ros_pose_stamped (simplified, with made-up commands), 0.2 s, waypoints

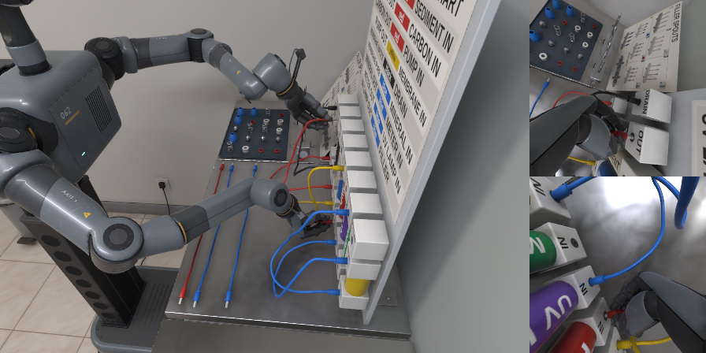R 747 -54 75, 83 48 -29, -21 -20 -96, 4, tips 13 39 123, 24 57 125, 6 60 125, -13 51 121. L 740 165 278, 87 -27 -41, 17 -60 78, 3, tips 15 -40 122, 25 -62 125, 6 -57 124, -13 -51 120. Base. Camera 663 -668 791, -10 74 -67, 99 10 -3
right_pose: {position: {x: 0.7468, y: -0.0541, z: 0.0750}, orientation: {x: -0.709, y: 0.376, z: -0.315, w: 0.506}}
right_gripper: {position: 0.0036}
right_thumb: {thumb_x: 0.0132, thumb_y: 0.0385, thumb_z: 0.1226}
right_index: {index_x: 0.0244, index_y: 0.0575, index_z: 0.1253}
right_middle: {middle_x: 0.0056, middle_y: 0.0597, middle_z: 0.1250}
right_ring: {ring_x: -0.0130, ring_y: 0.0513, ring_z: 0.1208}
left_pose: {position: {x: 0.7398, y: 0.1650, z: 0.2781}, orientation: {x: 0.785, y: 0.294, z: 0.429, w: 0.336}}
left_gripper: {position: 0.0030}
left_thumb: {thumb_x: 0.0153, thumb_y: -0.0400, thumb_z: 0.1225}
left_index: {index_x: 0.0248, index_y: -0.0616, index_z: 0.1246}
left_middle: {middle_x: 0.0056, middle_y: -0.0573, middle_z: 0.1243}
left_ring: {ring_x: -0.0130, ring_y: -0.0510, ring_z: 0.1195}
base: {forward: 0.0000, left: 0.0000, turn_left: 0.000}

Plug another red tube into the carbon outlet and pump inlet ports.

right_pose: {position: {x: 0.7493, y: -0.0529, z: 0.0748}, orientation: {x: -0.709, y: 0.375, z: -0.314, w: 0.508}}
right_gripper: {position: 0.0000}
right_thumb: {thumb_x: 0.0208, thumb_y: 0.0678, thumb_z: 0.1087}
right_index: {index_x: 0.0224, index_y: 0.0372, index_z: 0.1162}
right_middle: {middle_x: 0.0056, middle_y: 0.0493, middle_z: 0.1207}
right_ring: {ring_x: -0.0131, ring_y: 0.0518, ring_z: 0.1208}
left_pose: {position: {x: 0.7413, y: 0.1655, z: 0.2780}, orientation: {x: 0.785, y: 0.295, z: 0.429, w: 0.337}}
left_gripper: {position: 0.0000}
left_thumb: {thumb_x: 0.0193, thumb_y: -0.0573, thumb_z: 0.1157}
left_index: {index_x: 0.0238, index_y: -0.0481, index_z: 0.1194}
left_middle: {middle_x: 0.0056, middle_y: -0.0517, middle_z: 0.1213}
left_ring: {ring_x: -0.0133, ring_y: -0.0508, ring_z: 0.1194}
